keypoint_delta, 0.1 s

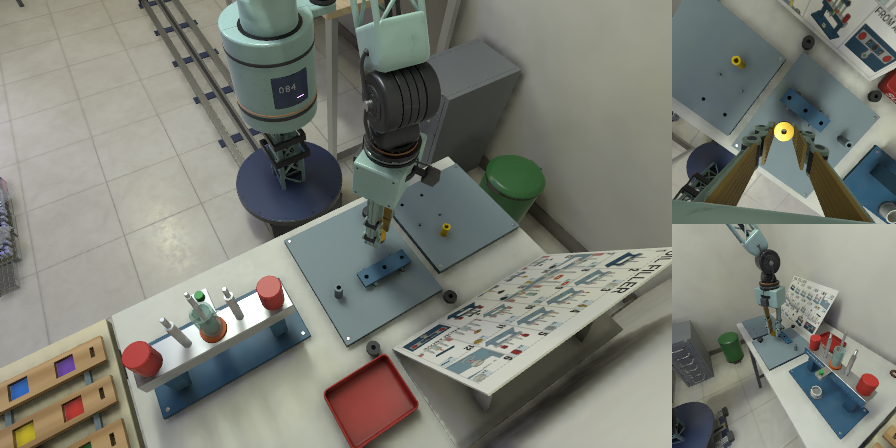R 91 690 446, 0 100 -1, -49 -1 -87, 37. Base. Camera 764, 0 83 56, 100 0 0

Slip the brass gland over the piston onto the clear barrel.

R476463480496500497503501506 B500500500
